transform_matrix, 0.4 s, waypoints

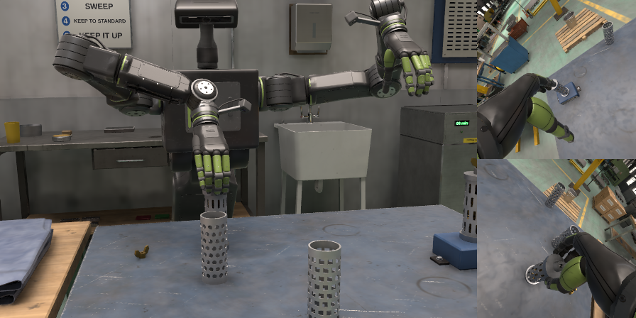R 450 -52 148, 1 0 -100, 100 1 1, 51, tips 15 13 124, 21 78 125, 4 81 125, -13 74 121, -28 90 109. L 462 380 351, -1 0 -100, -100 -1 1, 96, tips 15 12 123, 21 -106 124, 4 -106 125, -13 -107 122, -28 -104 102. Base. Camera 1477 -245 394, -96 22 -18, 23 97 -1
right matrix: -0.009 1.000 0.006 0.450 1.000 0.009 0.004 -0.052 0.004 0.006 -1.000 0.148; gripper: 0.051; thumb: 0.015 0.013 0.124; index: 0.021 0.078 0.125; middle: 0.004 0.081 0.125; ring: -0.013 0.074 0.121; little: -0.028 0.090 0.109
left matrix: 0.009 -1.000 -0.010 0.462 -1.000 -0.009 -0.002 0.380 0.002 0.010 -1.000 0.351; gripper: 0.096; thumb: 0.015 0.012 0.123; index: 0.021 -0.106 0.124; middle: 0.004 -0.106 0.125; ring: -0.013 -0.107 0.122; little: -0.028 -0.104 0.102
base: 0.000 0.000 0.000

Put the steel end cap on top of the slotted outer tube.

right matrix: -0.008 1.000 0.003 0.449 1.000 0.008 0.003 -0.053 0.003 0.004 -1.000 0.142; gripper: 0.036; thumb: 0.015 0.023 0.123; index: 0.021 0.073 0.125; middle: 0.005 0.077 0.125; ring: -0.013 0.074 0.122
left matrix: 0.009 -1.000 -0.009 0.462 -1.000 -0.009 -0.003 0.380 0.003 0.009 -1.000 0.351
